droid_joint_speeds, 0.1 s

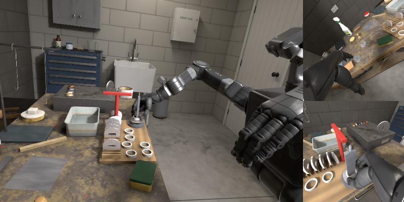R joints 133 67 -125 123 -130 60 -54, 550 -281 56, 40 41 -82, 72 -70 0, 21, tips 15 21 124, 15 69 125, 7 44 67, -10 42 59, -22 41 54. L joints -28 110 85 123 100 -95 53, 380 281 238, 0 0 -100, -100 0 0, 96, tips 15 12 123, 21 -106 124, 4 -106 125, -13 -107 122, -28 -104 102. Torso joints 178. Base. Camera 657 542 411, -19 -93 -32, -98 16 12

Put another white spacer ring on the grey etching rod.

[-0.01, -0.02, 0.00, 0.01, -0.02, 0.04, 0.06, 0.94, -0.002, -0.014, 0.004, -0.003, 0.014, 0.005, 0.000, 0.000, 0.000, 0.000, 0.000, 0.000, 0.000, 0.000, 0.000, 0.00, 0.00, 0.00, 0.00, 0.00, 0.00, 0.00, 0.00, 0.000, 0.000, 0.000, 0.000, 0.000, 0.000, 0.000, 0.000, 0.000, 0.000, 0.000, 0.000, 0.000, 0.000, 0.000, 0.000, 0.000, 0.000, 0.00]
